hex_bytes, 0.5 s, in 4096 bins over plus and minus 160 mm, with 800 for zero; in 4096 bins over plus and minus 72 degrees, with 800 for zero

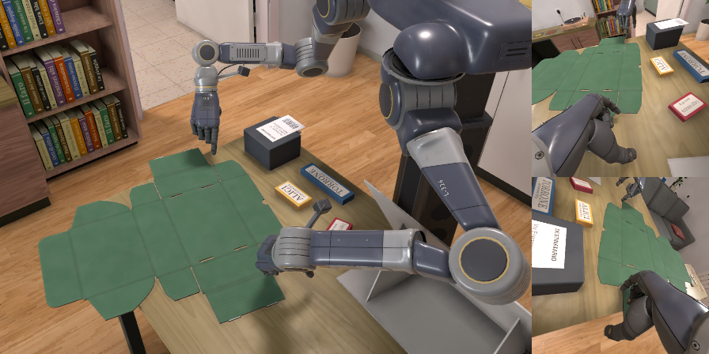R -152 857 1158, 0 99 13, -1 13 -99, 49, tips 15 3 124, 16 90 125, 6 44 74, -10 40 66, -21 39 60. L 46 855 710, 37 90 22, 75 -14 -65, 49, tips 15 -3 124, 15 -90 125, 6 -44 74, -10 -40 66, -21 -39 60. Base. Camera 903, -1 65 76, 100 1 0

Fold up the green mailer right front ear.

7F78048098008008007E18008008008008008008008008008008008008008008007F880F81480F8027FE7D8800800800800800800800800800800800800800800800800800800
